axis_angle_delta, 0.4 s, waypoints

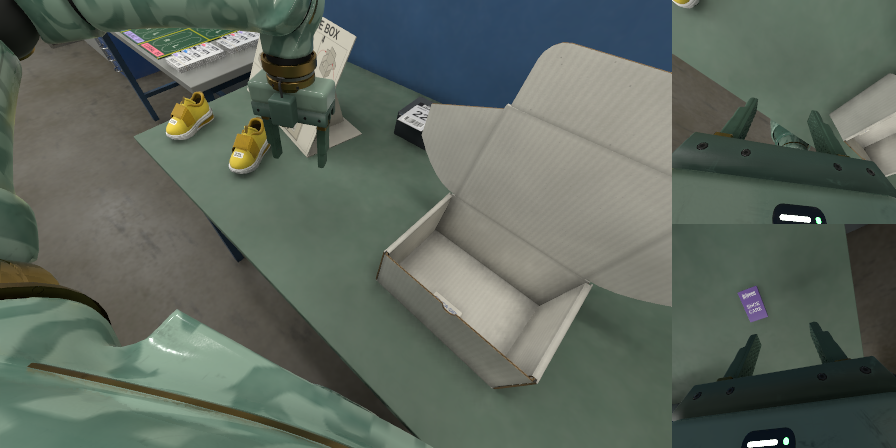R 540 -607 169, 15 -8 -98, -44 -90 0, 69. L 453 237 201, -6 0 -100, 15 -99 0, 71. Base. Head 25 55. Camera 157 30 502, 52 24 -82, 42 -91 0

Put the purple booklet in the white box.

right position: -0.1 0.0 0.1; rotation: -0.12 -0.99 -0.05 0.1
left position: -0.1 0.0 0.0; rotation: 0.63 -0.77 -0.12 0.1
base: 1.9 -0.7 5.3
